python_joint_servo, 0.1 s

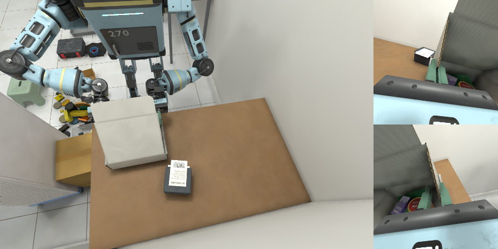R joints 96 38 -110 117 -6 -77 107, 564 -149 150, 95 3 -32, 2 -100 -2, 20. L joints 52 25 -71 108 -47 -77 86, 545 94 142, 100 8 -1, 8 -100 2, 2. Torso joints 473. Base. Camera 918 138 901, -42 10 -90, 15 99 4
right.servo_j([1.678, 0.669, -1.919, 2.045, -0.107, -1.347, 1.872])
right.gripper.move(0.020)
left.servo_j([0.912, 0.432, -1.246, 1.883, -0.827, -1.337, 1.495])
left.gripper.move(0.002)
torso.move(0.473)
base.move(0.000, 0.000, 0.000)

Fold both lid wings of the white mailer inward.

right.servo_j([1.674, 0.661, -1.923, 2.037, -0.116, -1.359, 1.867])
left.servo_j([0.910, 0.431, -1.250, 1.877, -0.838, -1.334, 1.500])
left.gripper.move(0.000)
